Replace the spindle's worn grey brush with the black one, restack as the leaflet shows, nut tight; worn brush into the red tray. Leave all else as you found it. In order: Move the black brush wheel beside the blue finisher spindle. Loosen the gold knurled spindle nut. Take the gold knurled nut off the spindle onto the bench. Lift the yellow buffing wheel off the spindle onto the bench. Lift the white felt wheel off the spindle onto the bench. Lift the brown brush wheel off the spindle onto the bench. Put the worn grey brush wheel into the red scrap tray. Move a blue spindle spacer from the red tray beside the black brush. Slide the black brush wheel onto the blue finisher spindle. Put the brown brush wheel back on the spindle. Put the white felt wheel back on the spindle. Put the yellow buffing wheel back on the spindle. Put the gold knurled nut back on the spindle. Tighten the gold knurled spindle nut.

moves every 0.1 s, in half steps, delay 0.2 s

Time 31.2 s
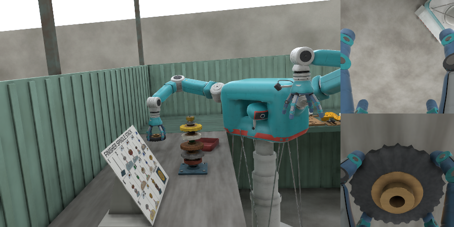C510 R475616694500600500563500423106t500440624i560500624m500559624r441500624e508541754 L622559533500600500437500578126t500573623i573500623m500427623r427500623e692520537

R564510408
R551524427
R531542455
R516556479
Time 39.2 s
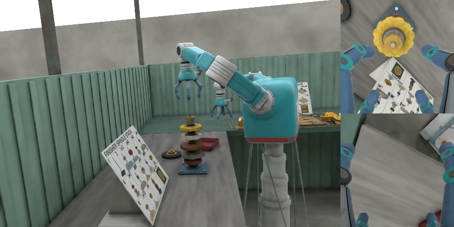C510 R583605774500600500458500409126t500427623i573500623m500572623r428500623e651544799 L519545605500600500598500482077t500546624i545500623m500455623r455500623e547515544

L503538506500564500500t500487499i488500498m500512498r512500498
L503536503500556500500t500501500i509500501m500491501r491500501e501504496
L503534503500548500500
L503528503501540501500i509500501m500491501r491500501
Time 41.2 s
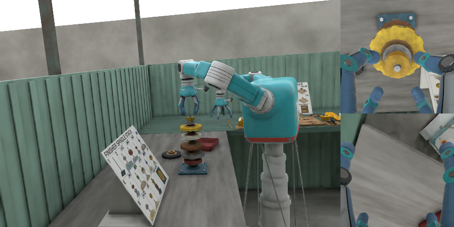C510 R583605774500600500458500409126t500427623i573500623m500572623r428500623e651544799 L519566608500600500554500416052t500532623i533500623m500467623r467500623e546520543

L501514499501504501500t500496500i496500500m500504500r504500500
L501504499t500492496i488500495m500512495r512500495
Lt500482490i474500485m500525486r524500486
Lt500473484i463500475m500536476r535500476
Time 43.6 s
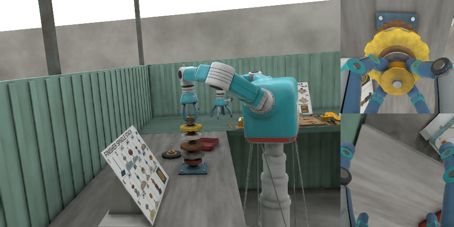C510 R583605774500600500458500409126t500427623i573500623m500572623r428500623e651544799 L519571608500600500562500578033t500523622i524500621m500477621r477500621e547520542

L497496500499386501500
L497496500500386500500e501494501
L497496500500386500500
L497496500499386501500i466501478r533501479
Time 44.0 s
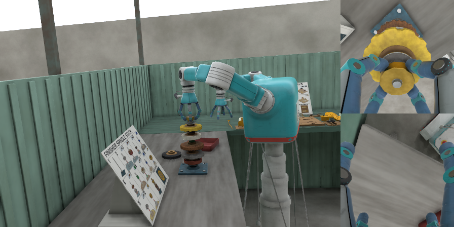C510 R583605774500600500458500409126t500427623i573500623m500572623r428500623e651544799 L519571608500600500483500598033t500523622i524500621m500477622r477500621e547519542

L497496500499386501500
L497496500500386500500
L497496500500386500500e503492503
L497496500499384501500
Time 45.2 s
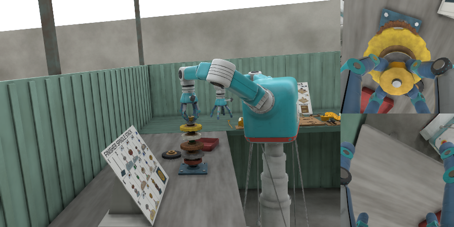C510 R583605774500600500458500409126t500427623i573500623m500572623r428500623e651544799 L519571608500600500459500409033t500523621i524500621m500476622r477500621e548517543

L499496499500432500500
hold
hold
hold
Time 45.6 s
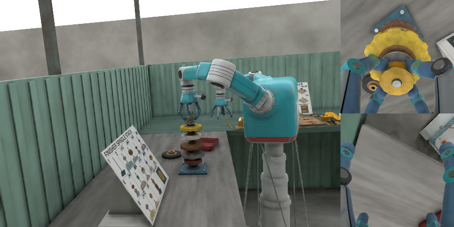C510 R583605774500600500458500409126t500427623i573500623m500572623r428500623e651544799 L519571608500600500509500400033t500523621i524500621m500476622r477500621e548517542

L500496500t500487494i481501491m501519491r518501492
L500496500500502500500t500501500i499500500m500501500r501500500
L499496501500508500500t500501500i501500500m500499500r499500500
L501496501500520500500t500502500i502500500m500498500r498500500e501492504
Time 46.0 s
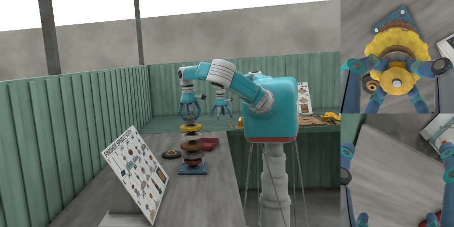C510 R583605774500600500458500409126t500427623i573500623m500572623r428500623e651544799 L519571608500600500508500400035t500524622i525500622m500476622r477500622e548517542

L501498501500556500500t500502500i502500500m500497500r497500500
L501496501500596500500m500498500
L501498499500614500500i501500500
L501498499500618500500
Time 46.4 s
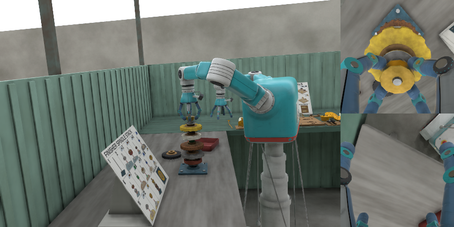C510 R583605774500600500458500409126t500427623i573500623m500572623r428500623e651544799 L519570609500600500467500405041t500528622i528500622m500473622r474500622e548517543

L501498499500618500500e500500500
L501498499501618499500m500498500r498500500
L501496501503618500500t500502501i501500501m500497501r497500501
L500498500503618500500i502500501r497500501
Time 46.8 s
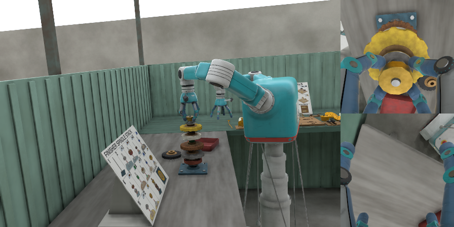C510 R583605774500600500458500409126t500427623i573500623m500572623r428500623e651544799 L519570609500600500406500465042t500528622i529500622m500473622r473500622e547517543

L501498499500618500500
L501496499500618500500t500502500m500499500r498500500e501498501
L503496500501618501500m500499500
L503496500501618501500t500501500m500499500r499500500
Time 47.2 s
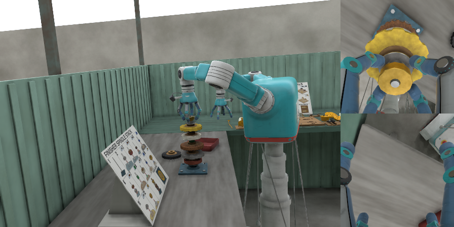C510 R583605774500600500458500409126t500427623i573500623m500572623r428500623e651544799 L519570609500600500414500551046t500530623i530500623m500470623r470500623e547518543

L501498499500618500500
L500498500501618499500i501500500
L500498500501618499500e500498500
L501498499500616500500
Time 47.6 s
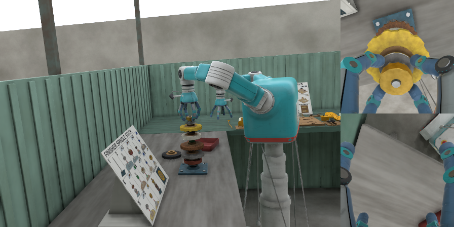C510 R583605774500600500458500409126t500427623i573500623m500572623r428500623e651544799 L519570609500600500485500599048t500531623i531500623m500469623r469500623e546519543

L501496499501618501500
L501498499501618499500
L501498499501618499500
L501496501501618501500e500500500
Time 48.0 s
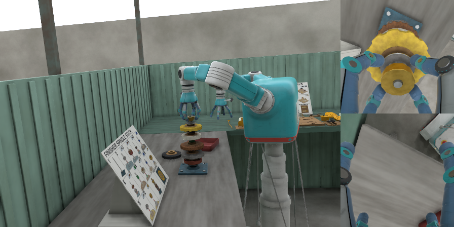C510 R583605774500600500458500409126t500427623i573500623m500572623r428500623e651544799 L519570609500600500567500574048t500531623i531500623m500469623r469500623e546520542

L503496500501618501500
L501496499500618500500
L501498499501618499500
L500498500501618499500e499500501
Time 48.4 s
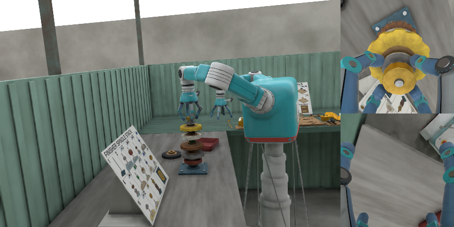C510 R583605774500600500458500409126t500427623i573500623m500572623r428500623e651544799 L519570609500600500600500495048t500531623i531500623m500469623r469500623e546521542

L500498500500618500500
L503496500501610501500
L501498499500568500500
L501498499500524500500
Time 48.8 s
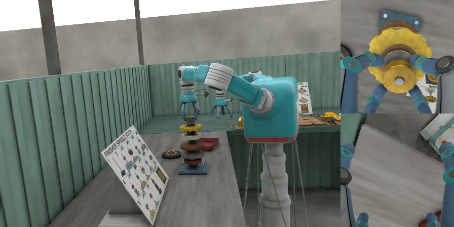C510 R583605774500600500458500409126t500427623i573500623m500572623r428500623e651544799 L519570609500600500561500421048t500531623i531500623m500469623r469500623e546521542

hold
hold
Lt500496500i496500500m500504500r503500500
L501498499500496500500t500492500i492500500m500508500r508500500
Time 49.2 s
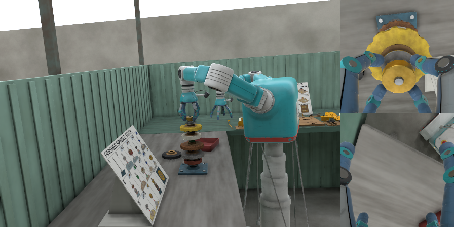C510 R583605774500600500458500409126t500427623i573500623m500572623r428500623e651544799 L519570609500600500553500415048t500531623i531500623m500469623r469500623e546521542

L500498497500492500500t500493498i489500497m500511497r511500497
L500498497500482500500t500501500i497500500m500502500r502500500
L501496499500444500500t500502500m500504500
L500496500500404500500t500490497i486500495m500512496r512500496e504492501
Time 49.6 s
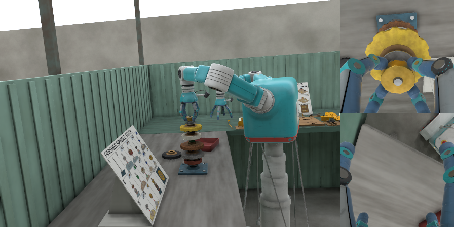C510 R583605774500600500458500409126t500427623i573500623m500572623r428500623e651544799 L519570608500600500558500419037t500526623i525500623m500476622r476500622e546521542

L501498499499386501500t500478490i471500484m500527485r528500485
L501496499497382500500t500470484i462500474m500536475r538500475
L501496499499382499500t500472484
L501496499500382500500t500475486i467500479m500532479r533500479
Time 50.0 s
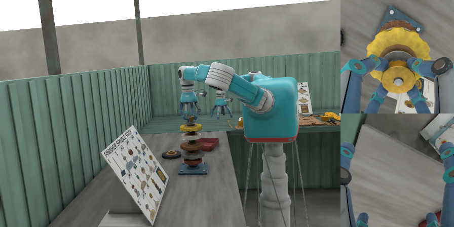C510 R583605774500600500458500409126t500427623i573500623m500572623r428500623e651544799 L519570608500600500599500484033t500525622i523500622m500478622r477500622e546520542

L501496501499382501500t500481491i474500486m500525486r526500486
L501496501499382501500e503490503
L501496501500382500500t500479490i472500484m500527484r528500484
L501496501500382500500t500477488i469500481m500531481r532500481
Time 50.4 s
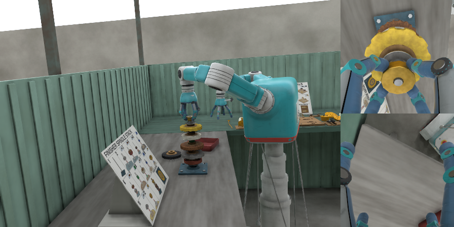C510 R583605774500600500458500409126t500427623i573500623m500572623r428500623e651544799 L519570608500600500575500566033t500525622i523500622m500478622r476500622e546520542

L500496503499382501500t500474485i466500477m500534477r535500477
L500496503499382501500t500473484i464500476m500535475r536500475
L500496503499382501500t500473485m500535476
L500496503499382501500e503492503
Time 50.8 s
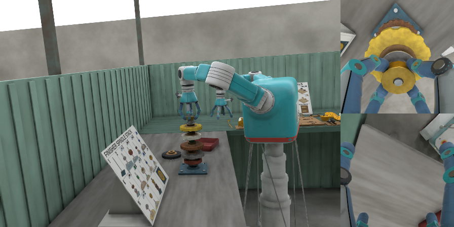C510 R583605774500600500458500409126t500427623i573500623m500572623r428500623e651544799 L519570608500600500496500600033t500524622i523500622m500478622r477500622e547520542

L499496501499382501500
L497496503499382501500
L497496503500382500500
L497496503500382500500
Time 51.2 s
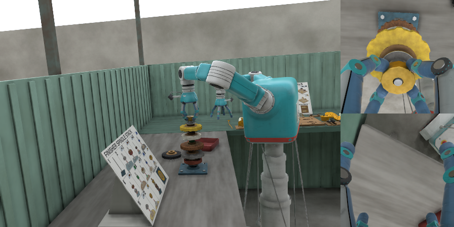C510 R583605774500600500458500409126t500427623i573500623m500572623r428500623e651544799 L519570608500600500420500560033t500524622i523500622m500478622r477500622e547519542

L496496501499382501500e503490503
L496496501499382501500
L496494501499382501500
L497494500500382500500
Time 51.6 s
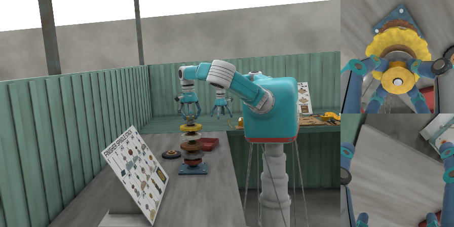C510 R583605774500600500458500409126t500427623i573500623m500572623r428500623e651544799 L519570608500600500403500477033t500524622i523500622m500478622r477500622e548518542

L496496499500382500500
L496496499499382501500e503492503
L496494499497382500500
L497494497500390500500i464499477r535499476
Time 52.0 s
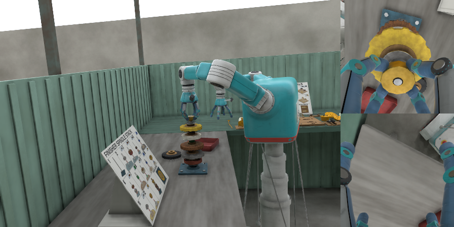C510 R583605774500600500458500409126t500427623i573500623m500572623r428500623e651544799 L519570609500600500456500410033t500524622i523500622m500478622r477500622e548517543

L497496497500430500500i464499476r535499476
L497496497500474500500i464499476r535499476
Li464499476r535499476
Li464499476r535499476
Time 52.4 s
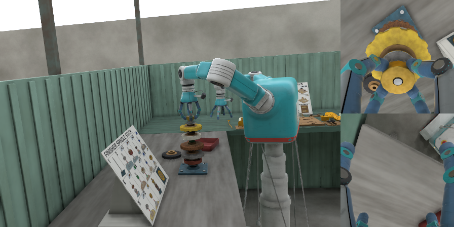C510 R583605774500600500458500409126t500427623i573500623m500572623r428500623e651544799 L519570609500600500507500400033t500524622i523500622m500478622r477500622e548517543

Lt500479490i471499484m500528484r528499484
L499496499t500493497i489499496m500511496r511500496
L499496499500504500500t500501500i501500500m500499500r499500500
L499496499500508500500t500502500i502500500m500498500r498500500
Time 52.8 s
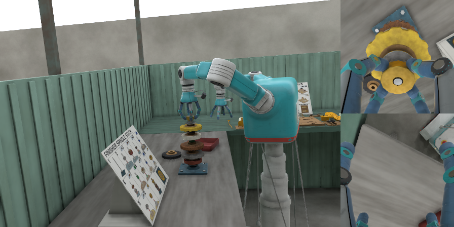C510 R583605774500600500458500409126t500427623i573500623m500572623r428500623e651544799 L519570609500600500508500400034t500525622i524500622m500478622r477500622e548517543

L500496500500520500500t500503500i502500500m500497500r497500500
L500498500500558500500t500503500i502500500m500497500r497500500
L501498499500596500500
L501498499501614501500t500501500e501500499
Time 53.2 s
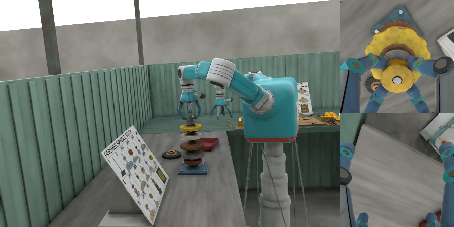C510 R583605774500600500458500409126t500427623i573500623m500572623r428500623e651544799 L519570609500600500486500401040t500528622i527500623m500475622r474500622e548517543

L503498500503618500500t500499500
L503496500501618499500t500499500i500500499
L501498499500618500500t500501500i501500500m500498500r498500500
L500498500500618500500i502500500m500497500r497500500
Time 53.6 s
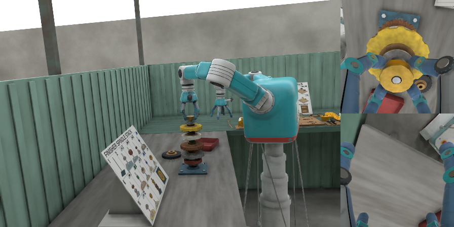C510 R583605774500600500458500409126t500427623i573500623m500572623r428500623e651544799 L519570609500600500416500446042t500529622i528500623m500473623r472500622e547518543

L501498499501618501500e500500500
L501498499503618500500m500498500
L501496499500618500500t500501500i501500500r499500500
L500498500500616500500t500501501r499500501
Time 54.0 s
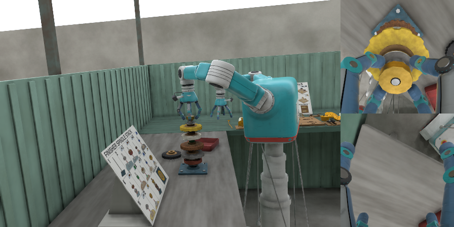C510 R583605774500600500458500409126t500427623i573500623m500572623r428500623e651544799 L519570609500600500405500532046t500530622i530500623m500470623r470500622e547518542

L501498501501616499500m500499501
L501498499503618500500i501500500e503500500
L501498499501618501500m500499500
L503496500501618501500
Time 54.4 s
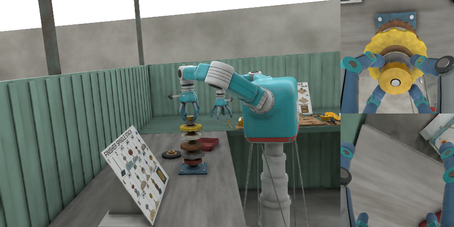C510 R583605774500600500458500409126t500427623i573500623m500572623r428500623e651544799 L519570609500600500464500593049t500531623i531500623m500469623r469500623e547519543

L501498501500618500500
L501498499501618499500
L501498499501618499500e500500500
L501496499500618500500
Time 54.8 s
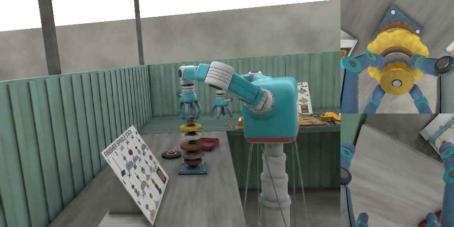C510 R583605774500600500458500409126t500427623i573500623m500572623r428500623e651544799 L519570609500600500549500587049t500531623i531500623m500469623r469500623e546520542

L500496500501618501500
L500498500501618499500
L501498499501616499500e500500500
L503498500501616501500
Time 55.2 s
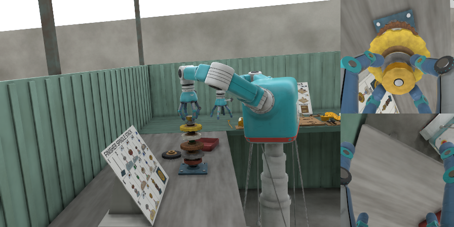C510 R583605774500600500458500409126t500427623i573500623m500572623r428500623e651544799 L519570609500600500599500517049t500531623i531500623m500469623r469500623e546521542

L503498500501618501500
L501498499500618500500
L500498500500610500500
L500498500500570500500
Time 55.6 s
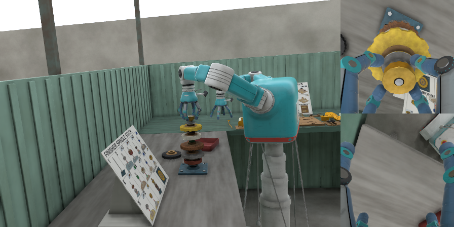C510 R583605774500600500458500409126t500427623i573500623m500572623r428500623e651544799 L519570609500600500576500435049t500531623i531500623m500469623r469500623e546521542

hold
hold
hold
Lt500494500i492500500m500508500r509500500
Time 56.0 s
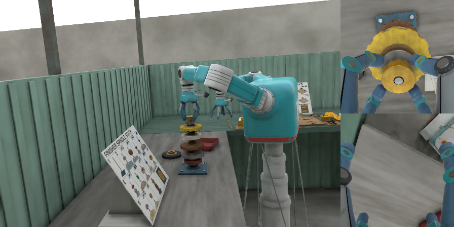C510 R583605774500600500458500409126t500427623i573500623m500572623r428500623e651544799 L519570609500600500552500415049t500531623i531500623m500469623r469500623e545522542

L501496499500496500500i489500500m500511500r511500500
L503498497500492500500t500494500r506500500
L501498496500482500500t500499500i495500500m500505500r503500500e506494497
L500498497500444500500t500493497i492500497m500507497r510500496
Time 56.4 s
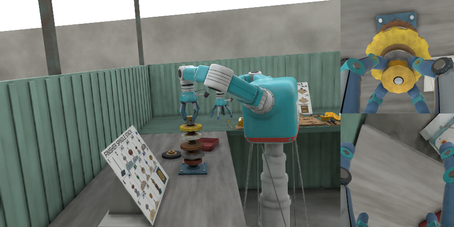C510 R583605774500600500458500409126t500427623i573500623m500572623r428500623e651544799 L519570608500600500555500416037t500527624i525500624m500476623r475500624e546522542

L501498499500404500500t500483493i478500489m500521489r525500488
L501498499500386500500t500482492i475500486m500524487r527500486
L500496500499382501500i476500487r525500487
L500496500499382501500e503492503
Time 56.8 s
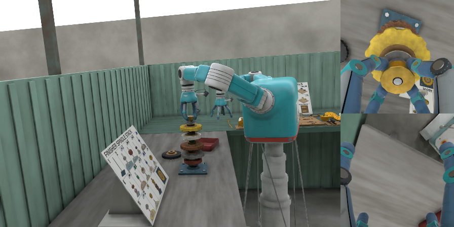C510 R583605774500600500458500409126t500427623i573500623m500572623r428500623e651544799 L519570608500600500593500463033t500524623i523500623m500478623r477500623e546521542

L500496500500382500500
L500496500500382500500r525500487
L500496500500382500500t500482491i475500486m500524486r527500485
L500496500499382501500t500480490i472500484m500527484r529500483
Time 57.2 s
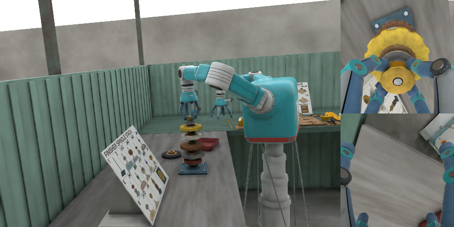C510 R583605774500600500458500409126t500427623i573500623m500572623r428500623e651544799 L519570608500600500588500548033t500524623i523500623m500478622r477500623e546520542

L500496500499382501500t500479489i470500482m500529483r531500481e503492503
L500496500499382501500r532500481
L500494500500382500500t500479489m500530482r532500480
L499496501500382500500i469500482
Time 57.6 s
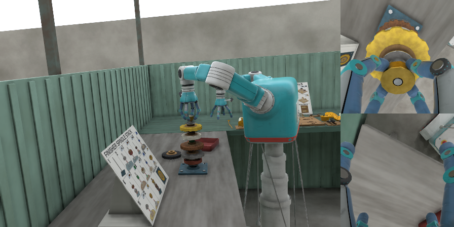C510 R583605774500600500458500409126t500427623i573500623m500572623r428500623e651544799 L519570608500600500518500598032t500524623i523500622m500478622r477500623e547519542

L499496501499382501500
L499494501499382501500
L499494501499382501500e503492503
L499496501499382501500
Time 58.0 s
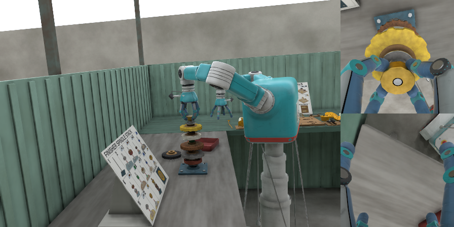C510 R583605774500600500458500409126t500427623i573500623m500572623r428500623e651544799 L519570608500600500436500577032t500523622i523500622m500478622r477500623e547519542

L499494501499382501500
L497494500500382500500t500479489i469499481m500531481r532499480
L497496500500382500500e501494501
L497494500500382500500
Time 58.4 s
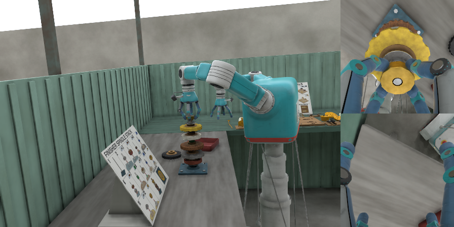C510 R583605774500600500458500409126t500427623i573500623m500572623r428500623e651544799 L519570608500600500400500499032t500523622i523500623m500478622r477500623e547519542

L499494499497382500500
L499494499497382500500i468499481r533499480
L499494499499382501500e503492503
L499494499500382500500i468499480r532499480
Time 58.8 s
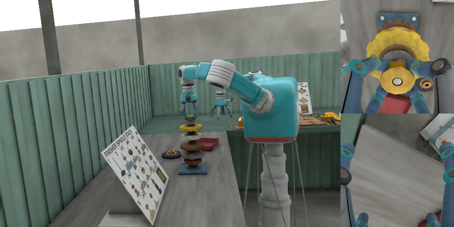C510 R583605774500600500458500409126t500427623i573500623m500572623r428500623e651544799 L519570608500600500437500422032t500523622i523500623m500478622r477500623e547518542

L499494499500390500500
L499496499500432500500
L499496499500476500500i468499480r532499480
Li468499480r532499480
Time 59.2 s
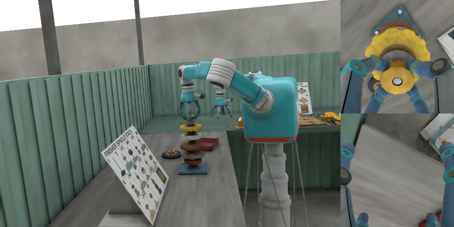C510 R583605774500600500458500409126t500427623i573500623m500572623r428500623e651544799 L519570608500600500505500400032t500524622i523500623m500478622r477500623e548517543

Li468499480r532499480
Lt500484492i475499486m500524486r526499486
Lt500494498i491500497m500509497r509500497
L500494500500504500500t500501500i501500500m500499500r499500500
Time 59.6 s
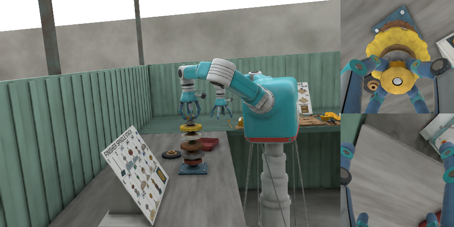C510 R583605774500600500458500409126t500427623i573500623m500572623r428500623e651544799 L519570608500600500507500400032t500524622i523500623m500478622r477500623e548517543

L501496499500508500500t500502500i502500500m500498500r498500500
L501496499500520500500t500503500i503500500m500497500r497500500
L503496500500558500500t500504500i503500500m500497500r496500500
L503498500500596500500t500505500i505500500m500494500r494500500
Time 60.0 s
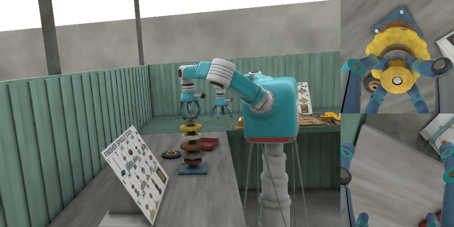C510 R583605774500600500458500409126t500427623i573500623m500572623r428500623e651544799 L519569608500600500500500400038t500526623i526500623m500475623r475500623e548517543

L501498499500614500500t500503500e500500500
L500498500501616499500
L501498501503618500500
L501498499501618501500
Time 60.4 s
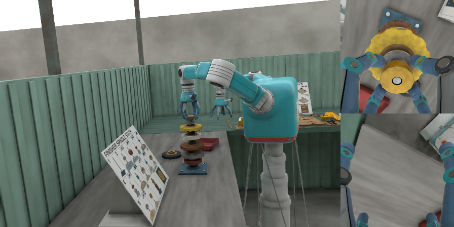C510 R583605774500600500458500409126t500427623i573500623m500572623r428500623e651544799 L519569609500600500429500429048t500531623i531500623m500470623r469500623e547517543

L501498499500618500500e500500500
L503498500500618500500
L501496501503618500500
L501498499501616499500
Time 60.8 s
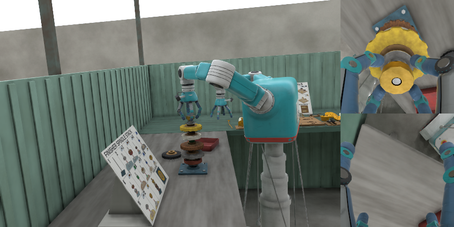C510 R583605774500600500458500409126t500427623i573500623m500572623r428500623e651544799 L519569609500600500401500510048t500531623i531500623m500469623r469500623e547518543

L501498499500616500500e500498500
L500498500501618501500
L500496500503618500500
L501498499501618499500
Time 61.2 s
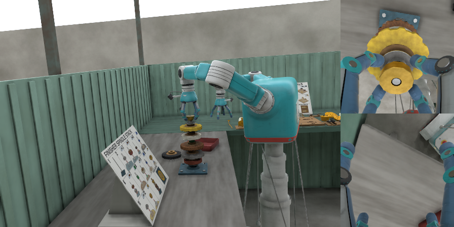C510 R583605774500600500458500409126t500427623i573500623m500572623r428500623e651544799 L519569609500600500445500583048t500531623i531500623m500469623r469500623e547518543

L501498499500618500500
L503498500501618501500e500500500
L501498499503618500500
L501496499501618499500
